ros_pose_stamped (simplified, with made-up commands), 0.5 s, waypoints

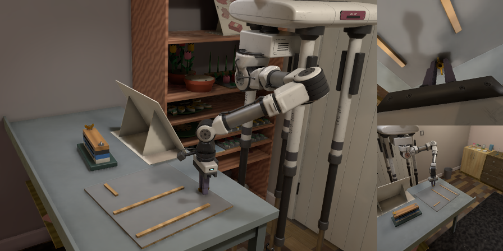R 550 186 22, 0 0 -100, -14 -99 0, 17. Base. Camera 1135 1133 677, -45 -82 -35, -88 47 3
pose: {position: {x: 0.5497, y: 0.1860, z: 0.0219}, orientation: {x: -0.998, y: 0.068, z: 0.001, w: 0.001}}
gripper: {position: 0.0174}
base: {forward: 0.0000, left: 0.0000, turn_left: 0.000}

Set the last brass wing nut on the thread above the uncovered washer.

pose: {position: {x: 0.5541, y: 0.1802, z: 0.0551}, orientation: {x: -0.996, y: 0.087, z: 0.001, w: 0.001}}
gripper: {position: 0.0092}
base: {forward: -0.0001, left: 0.0002, turn_left: 0.000}
